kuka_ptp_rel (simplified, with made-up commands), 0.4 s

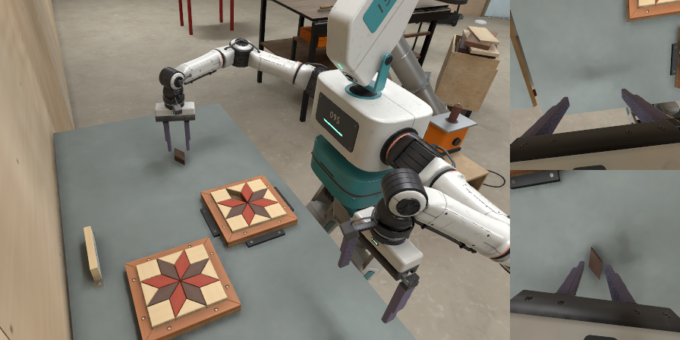R joints 105 47 -107 77 -79 87 -49, 542 -336 915, 0 0 -100, 97 -22 0, 52. L joints 126 87 -97 112 -77 115 32, 329 440 1027, 0 0 -100, 7 -100 0, 128. Torso joints 308. Base. Camera 725 740 1657, -32 -72 -62, -92 38 4

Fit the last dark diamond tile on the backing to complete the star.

R: PTP_REL {A1 -2.04, A2 0.03, A3 -0.35, A4 0.00, A5 -0.88, A6 -2.15, A7 -0.01}
L: PTP_REL {A1 0.00, A2 0.05, A3 0.01, A4 0.02, A5 -0.01, A6 0.00, A7 -0.03}
